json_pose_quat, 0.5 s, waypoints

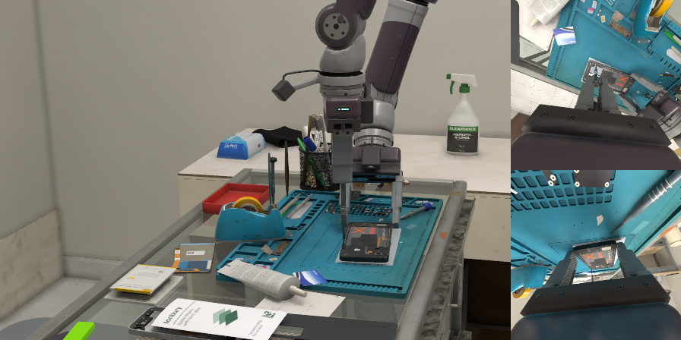R 402 74 25, -8 60 -80, -99 -14 0, 74. L 418 206 140, 0 0 -100, 31 -95 0, 14. Base. Camera 121 1414 486, 33 -91 -26, -94 -33 -3
{"right": {"position": [0.402, 0.074, 0.025], "rotation": [0.209, -0.716, 0.621, 0.240], "gripper": 0.074}, "left": {"position": [0.418, 0.206, 0.140], "rotation": [0.001, 0.988, 0.154, 0.001], "gripper": 0.014}, "base": [0.000, 0.000, 0.000]}

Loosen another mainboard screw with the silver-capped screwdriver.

{"right": {"rotation": [0.209, -0.716, 0.621, 0.239], "gripper": 0.068}, "left": {"position": [0.415, 0.208, 0.136], "rotation": [0.003, 0.872, 0.490, 0.000], "gripper": 0.000}}
